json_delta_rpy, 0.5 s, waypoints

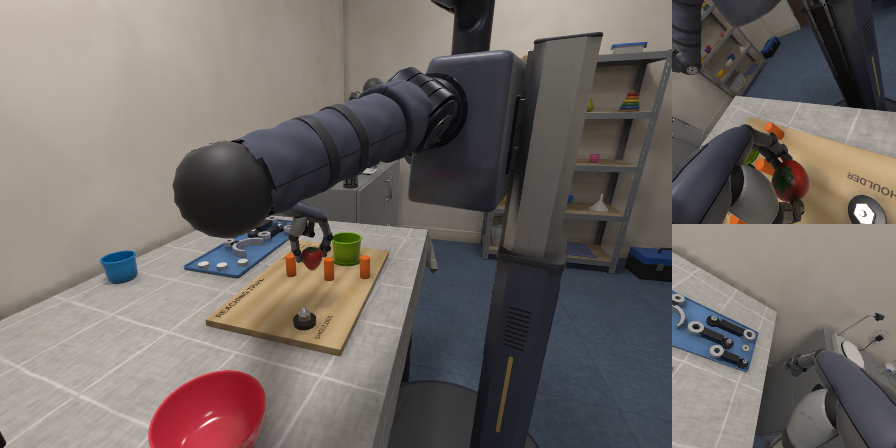R 529 -280 1058, 0 0 -100, 100 0 0, 96, tips 15 -12 123, 23 106 124, 6 106 125, -10 40 66, -21 39 59. L 291 226 889, 0 0 -100, 35 94 0, 41, tips 15 -18 124, 24 -74 125, 7 -73 125, -10 -42 56, -22 -41 51. Base. Camera -144 744 1185, 55 -77 -32, -82 -57 -2

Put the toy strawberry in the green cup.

{"right": {"position": {"x": 0.2, "y": -1.3, "z": -0.2}, "thumb": {"thumb_x": -0.1, "thumb_y": 0.4, "thumb_z": 0.1}, "index": {"index_x": -0.6, "index_y": 0.1, "index_z": 0.0}, "middle": {"middle_x": -0.4, "middle_y": 0.0, "middle_z": 0.0}, "ring": {"ring_x": -0.1, "ring_y": 0.0, "ring_z": -0.1}, "little": {"little_x": 1.0, "little_y": -0.4, "little_z": 0.6}}, "left": {"position": {"x": 0.0, "y": -0.2, "z": 0.3}, "grip": 0.27, "thumb": {"thumb_x": 0.9, "thumb_y": -11.3, "thumb_z": -1.6}, "index": {"index_x": -0.7, "index_y": 6.5, "index_z": -1.0}, "middle": {"middle_x": -0.2, "middle_y": 5.6, "middle_z": -1.6}, "ring": {"ring_x": 0.3, "ring_y": 0.2, "ring_z": 0.0}, "little": {"little_x": 0.7, "little_y": 0.8, "little_z": 0.8}}, "base": {"forward": -0.2, "left": 0.2, "turn_left": -17.2}}
